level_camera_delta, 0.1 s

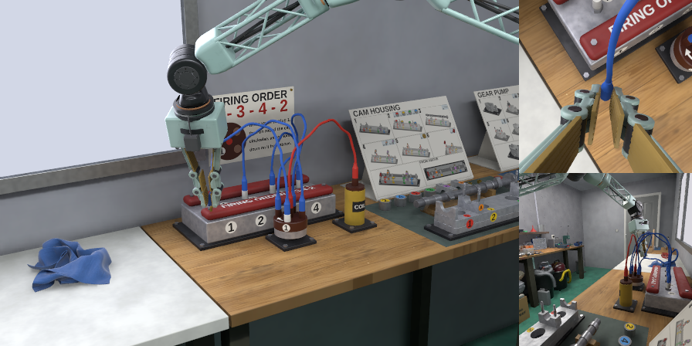R -135 487 1409, 6 95 31, 98 0 -19, 14. Camera 653, -1 29 96, 100 3 0

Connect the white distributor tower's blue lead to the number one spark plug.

R499486551518500497486
